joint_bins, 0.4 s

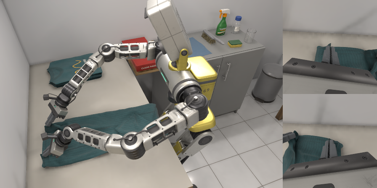R joints 92 15 -117 57 -100 27 35, 706 -68 854, 67 28 -69, 39 -92 0, 2. L joints 78 18 -89 57 -132 44 49, 714 105 840, 73 -11 -68, -14 -99 0, 4. Torso joints 334. Base. Camera 423 779 1748, -18 -71 -68, -97 25 -1

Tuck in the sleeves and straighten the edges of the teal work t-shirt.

115 114 131 103 127 114 119 12 126 137 131 135 131 119 126 0 128 128 128 128
